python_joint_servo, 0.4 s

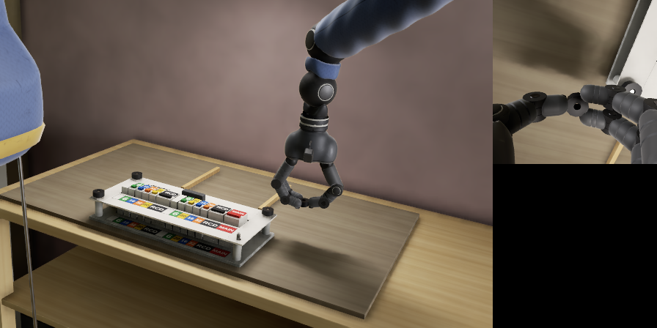R joints 99 68 -123 112 -66 -7 34, 606 -501 100, 1 -1 -100, -13 99 -1, 12, tips 0 -19 158, 15 15 160, -15 17 160. Torso joints 870. Base. Camera -533 -772 598, 89 32 -33, 37 -93 8
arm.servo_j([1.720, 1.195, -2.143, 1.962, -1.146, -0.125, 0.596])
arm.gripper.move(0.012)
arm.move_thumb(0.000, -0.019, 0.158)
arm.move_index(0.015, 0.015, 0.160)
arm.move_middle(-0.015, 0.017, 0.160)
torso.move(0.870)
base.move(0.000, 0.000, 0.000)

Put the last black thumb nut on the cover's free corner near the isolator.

arm.servo_j([1.711, 1.228, -2.171, 2.181, -1.157, -0.226, 0.192])
arm.gripper.move(0.000)
arm.move_thumb(0.000, -0.009, 0.153)
arm.move_index(0.015, 0.007, 0.156)
arm.move_middle(-0.015, 0.007, 0.155)
torso.move(0.872)
